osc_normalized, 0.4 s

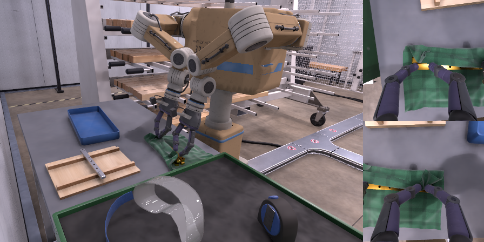R 340 -32 43, 33 -7 -94, -20 -98 0, 6, tips 0 -13 144, 0 10 144. L 369 113 44, 34 -7 -94, -19 -98 0, 21, tips 0 19 146, 0 -18 147. Base. Camera 904 653 459, -66 -66 -37, -72 69 5

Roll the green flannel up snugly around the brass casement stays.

[-0.084, 0.018, 0.071, 0.017, 0.112, -0.001, 0.57, 0.000, -0.070, 0.018, 0.000, 0.087, 0.023, -0.080, 0.017, 0.070, 0.030, 0.120, -0.001, 0.57, 0.000, 0.022, 0.002, 0.000, -0.025, -0.001, 0.000, 0.000, 0.000]
